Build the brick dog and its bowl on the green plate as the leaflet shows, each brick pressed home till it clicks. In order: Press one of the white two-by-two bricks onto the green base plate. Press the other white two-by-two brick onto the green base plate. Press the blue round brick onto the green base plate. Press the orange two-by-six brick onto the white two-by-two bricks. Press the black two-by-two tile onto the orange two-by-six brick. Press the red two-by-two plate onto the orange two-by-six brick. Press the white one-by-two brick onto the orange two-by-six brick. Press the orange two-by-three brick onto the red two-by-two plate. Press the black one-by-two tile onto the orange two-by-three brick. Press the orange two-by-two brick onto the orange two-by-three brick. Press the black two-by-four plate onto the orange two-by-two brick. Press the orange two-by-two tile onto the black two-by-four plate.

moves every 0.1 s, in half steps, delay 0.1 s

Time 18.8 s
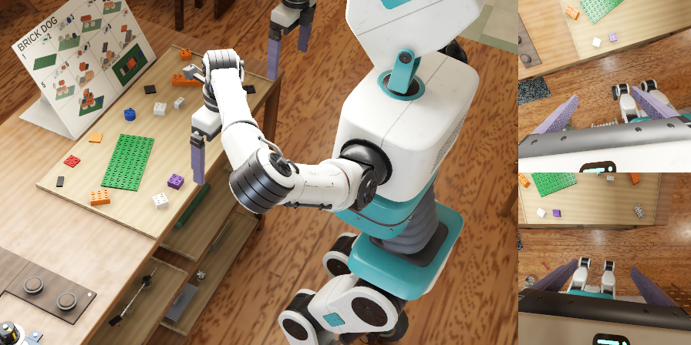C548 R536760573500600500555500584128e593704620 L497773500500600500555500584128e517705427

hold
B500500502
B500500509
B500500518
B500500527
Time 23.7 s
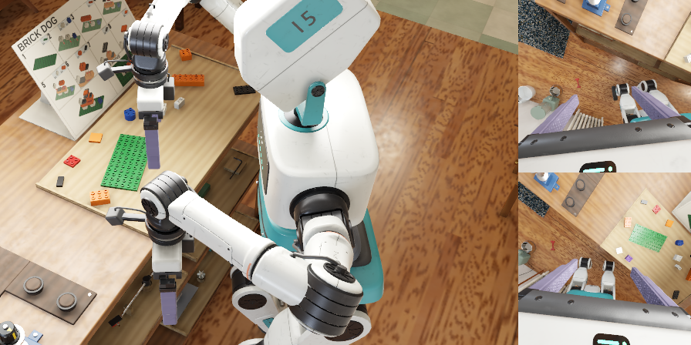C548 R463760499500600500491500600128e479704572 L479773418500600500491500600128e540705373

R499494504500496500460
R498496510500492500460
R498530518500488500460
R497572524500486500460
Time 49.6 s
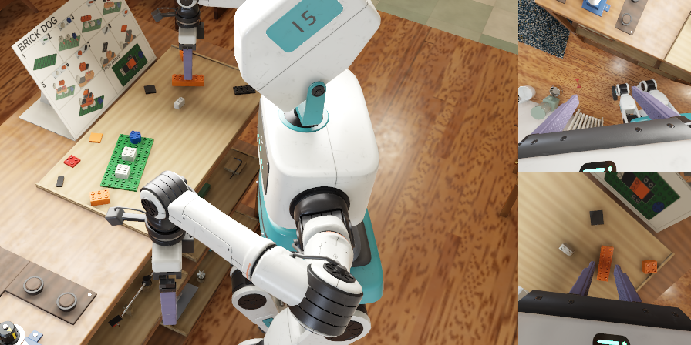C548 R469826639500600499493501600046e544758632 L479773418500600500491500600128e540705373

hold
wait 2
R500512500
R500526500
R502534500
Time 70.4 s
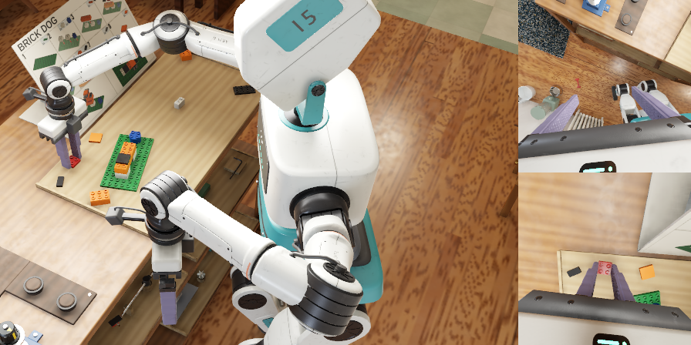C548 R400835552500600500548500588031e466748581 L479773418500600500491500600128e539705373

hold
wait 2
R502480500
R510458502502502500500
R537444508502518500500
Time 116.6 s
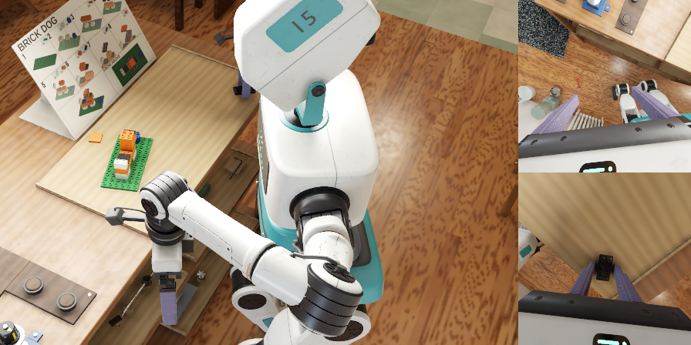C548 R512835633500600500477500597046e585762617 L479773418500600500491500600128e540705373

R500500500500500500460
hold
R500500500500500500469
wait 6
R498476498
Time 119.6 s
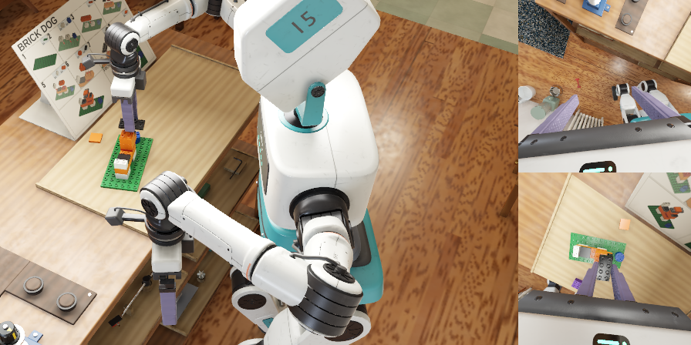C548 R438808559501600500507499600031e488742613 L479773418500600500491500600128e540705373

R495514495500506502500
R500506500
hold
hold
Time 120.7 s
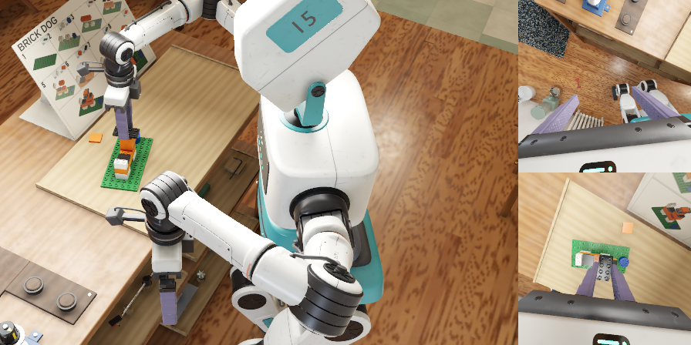C548 R436812558500600500511500599031e487743612 L479773418500600500491500600128e540705373

R500512500
R500518500
R500522500
hold
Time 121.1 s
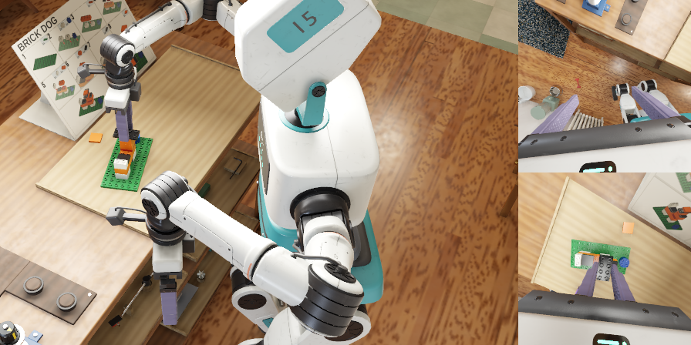C548 R436813558500600500510500599031e487744612 L479773418500600500491500600128e540705373

hold
R500508500
R502502500500500500515
R502500500
hold
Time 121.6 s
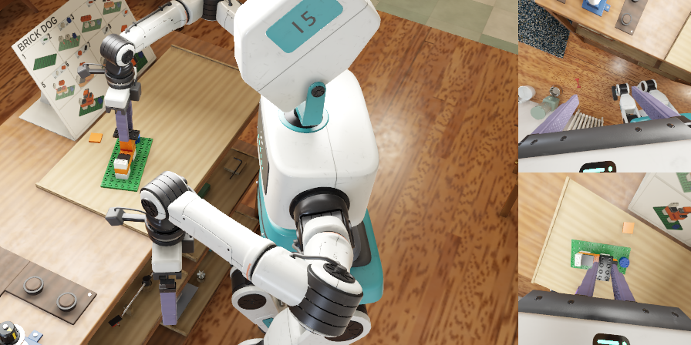C548 R436813558500600500510500599031e487744613 L479774418500600500491500600128e540705373

hold
R498496500
R498476500
R496456501
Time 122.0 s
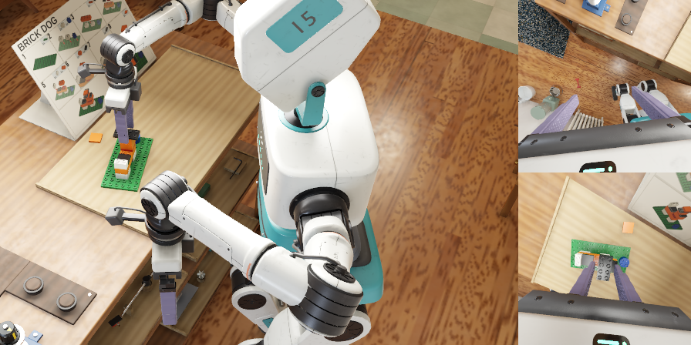C548 R436812558500600500510500599046e487744613 L479773418500600500491500600128e540705373

R478452516
R453462531500498498500
R429494547e483490482
R415528556500496500500
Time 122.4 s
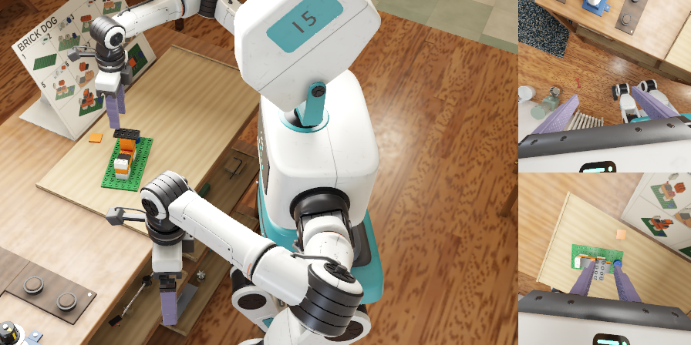C548 R429803562500600500509500600046e486741611 L479773418500600500491500600128e540705373

R414554560500496502500
R426568552500496502500
R452574533502496502500
R481572514502496502500
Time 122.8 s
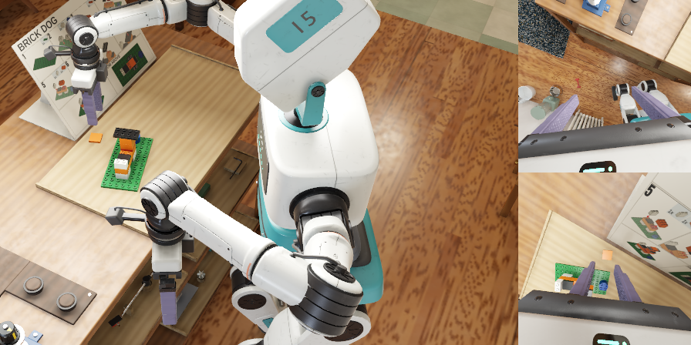C548 R413815574501600499507501600046e481745606 L479773418500600500491500600128e540705373

R495556503
R500534500502498502500
R500516500
hold
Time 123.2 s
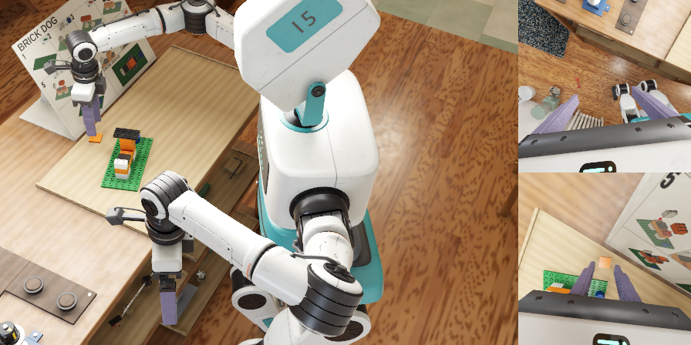C548 R411825575500600500505500600046e479750605 L479773418500600500491500600128e540705373

hold
hold
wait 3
R500516500
R498532500
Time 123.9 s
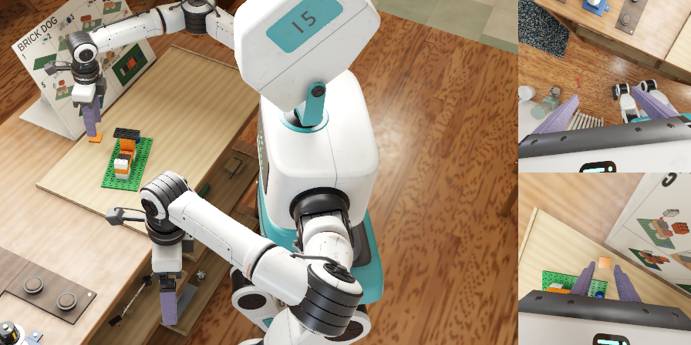C548 R411826575500600500505500600046e480750605 L479773418500600500491500600128e540705373

R498542500
R500540498500498500500
R500528498e498504498
R500514500
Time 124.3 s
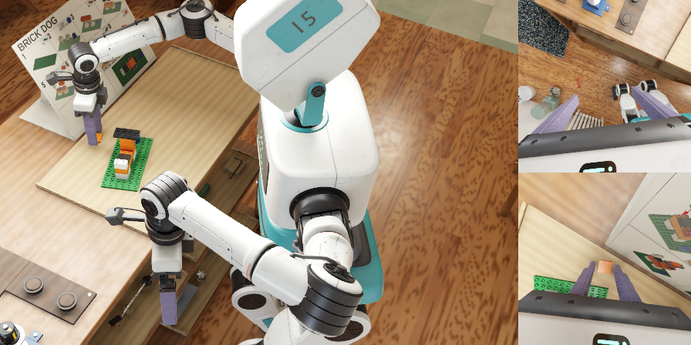C548 R411834574500600500504500600046e479753605 L479773418500600500491500600128e540705373

hold
hold
R500500500500500500460
R500500500500500500460
R500500500500500500460
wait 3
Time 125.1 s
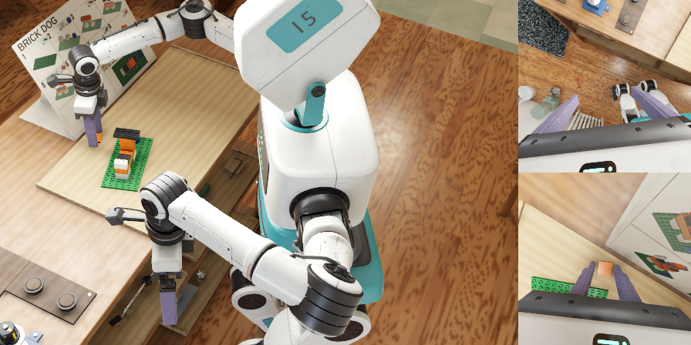C548 R411835574500600500504500600045e479753604 L479773418500600500491500600128e540705373

R500500500500500500465
hold
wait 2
R500480500
R500454500
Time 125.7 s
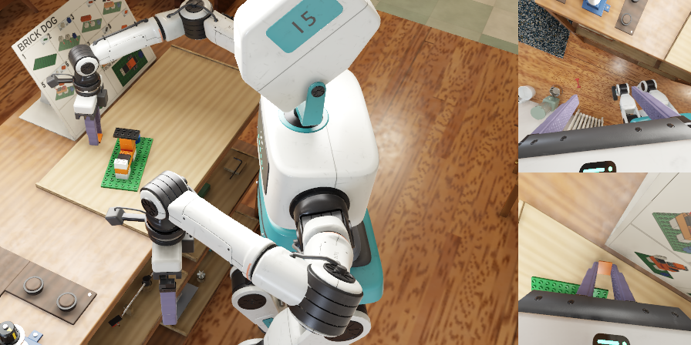C548 R411835575500600500504500600031e479753604 L479773418500600500491500600128e540705373

R500428500
R504412499500502498500
R519406488
R540412474500502500500e517460516
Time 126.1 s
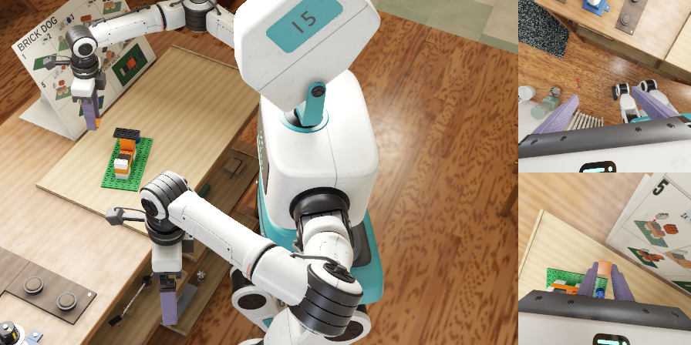C548 R412818574500600500505500600031e480748605 L479773418500600500491500600128e540705373

R564432458500504500500
R583452446
R586470442498502498500
R580482447498504498500
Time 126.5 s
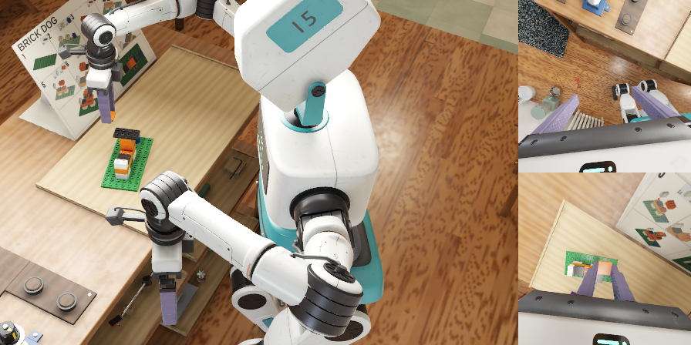C548 R426805564499600500507500600031e485742610 L479773418500600500491500600128e540705373

R554512464
R526536481498502498500
R509538494498502498500
R502520498
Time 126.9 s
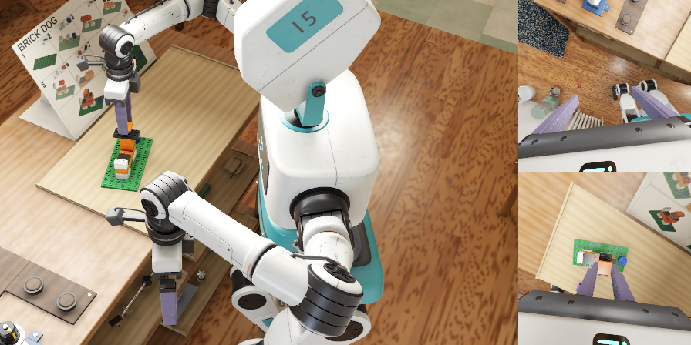C548 R436808558500600500509500600031e488742613 L479773418500600500491500600128e540705373

R500506500500502500500
R500502500
hold
hold
hold
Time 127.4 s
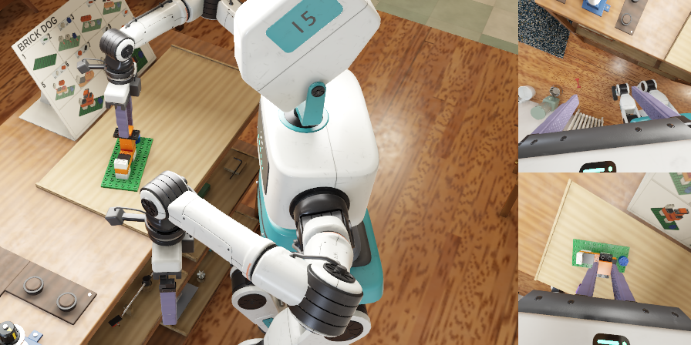C548 R436809558500600500510500600031e488743613 L479773418500600500491500600128e540705373

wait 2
R500504500
R500506500
R500506498
R500504498
R500508498
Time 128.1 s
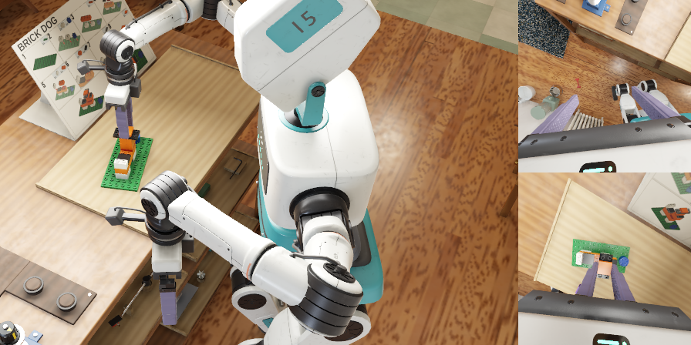C548 R436810558500600500510500600031e488744613 L479773418500600500491500600128e540705373

R500512498e498496498
R500518500
R500522500
R500518500
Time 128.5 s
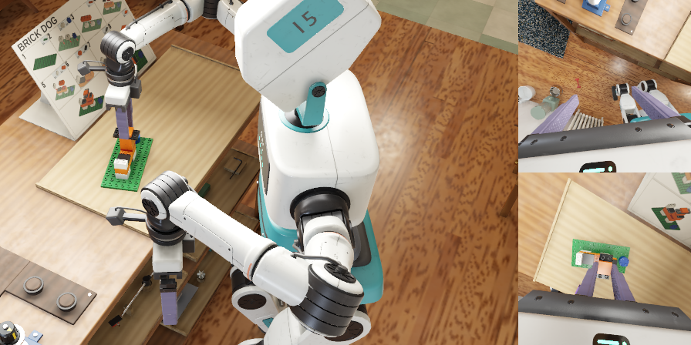C548 R436811558499600500510500600031e487743613 L479773418500600500491500600128e540705373

hold
R500518500
hold
R500516500
R500510500
R500502500500500498515
R500500500
hold
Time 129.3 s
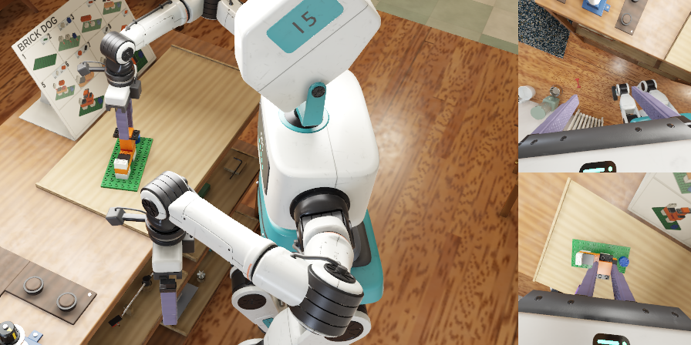C548 R436811558500600500510500600031e487743613 L479773418500600500491500600128e540705373

hold
R500496500
R500482500
R502464500
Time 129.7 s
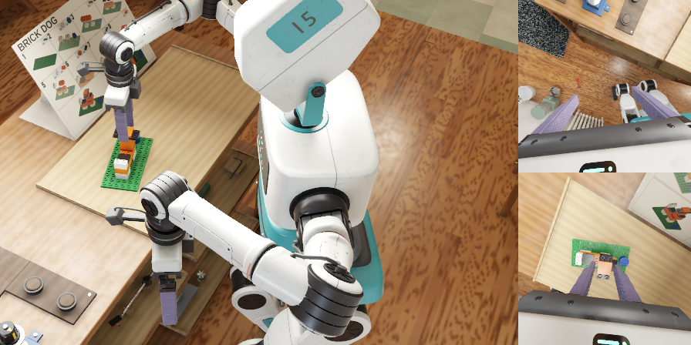C548 R436811558500600500510500600046e487743612 L479773418500600500491500600128e540705373

R515446499
R531436500500500500540
R555442499500500500540
R576458497500498500540
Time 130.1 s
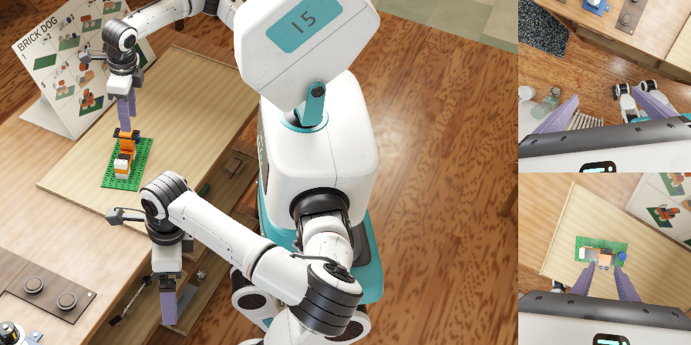C548 R440800557500600500510500600046e489740614 L479773418500600500491500600128e540705373

R582470499500500500540e537490526
R574478499500500498540
R557484500500500498540
R541490500500500498540
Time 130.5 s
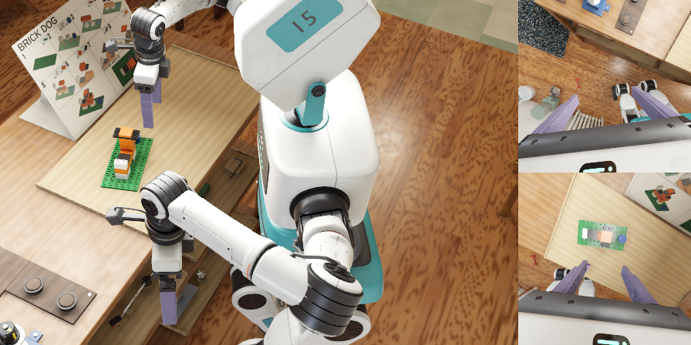C548 R456793557499600500509500600086e497738619 L479773418500600500491500600128e540705373

R521494498498500498540
R508498500498500498536
hold
hold
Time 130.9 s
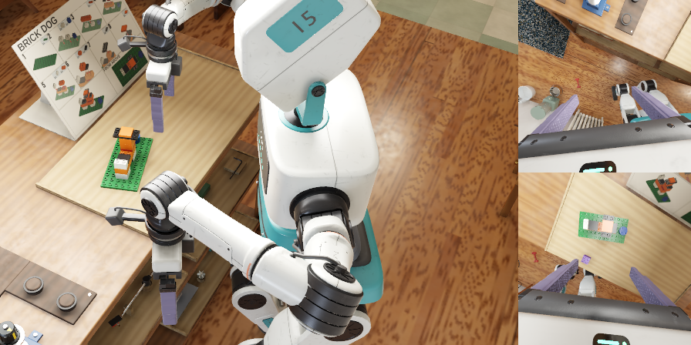C548 R461791557500600500510500600126e499738621 L479773418500600500491500600128e540705373

hold
hold
hold
hold
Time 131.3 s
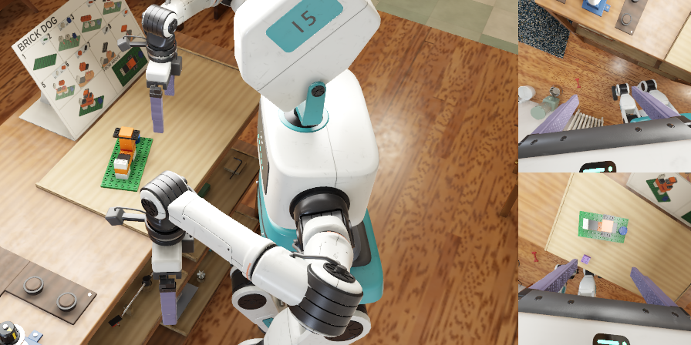C548 R461791557500600500509500600128e499738620 L479773418500600500491500600128e540705373

hold
hold
hold
hold
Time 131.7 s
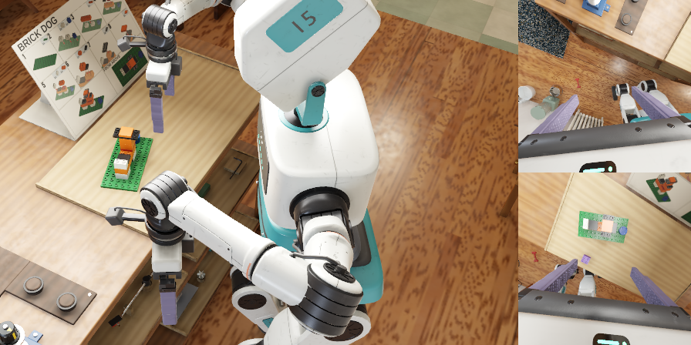C548 R461791557500600500509500600128e499738620 L479773418500600500491500600128e540705373

hold
hold
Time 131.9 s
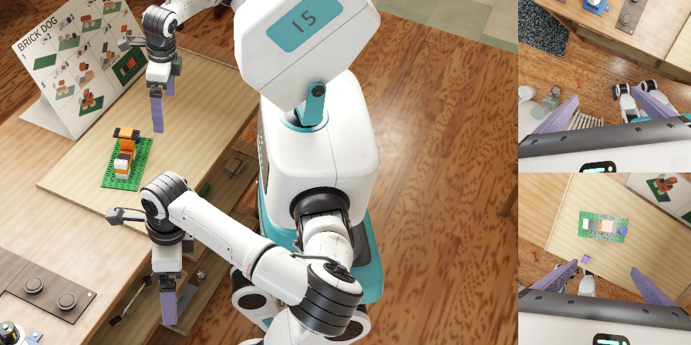C548 R461791557500600500509500600128e499738620 L479773418500600500491500600128e540705373

hold
hold
hold
hold
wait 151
done
